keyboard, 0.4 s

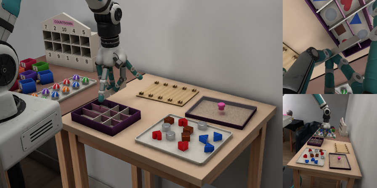R -114 536 1228, 0 100 1, -80 0 59, 2, tips 0 -8 146, 103 -33 137, 6 7 147, -7 7 147, -103 -33 138. Camera 613, -2 42 91, 100 4 0

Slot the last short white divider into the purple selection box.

> a48 f12 s54 e2 x2
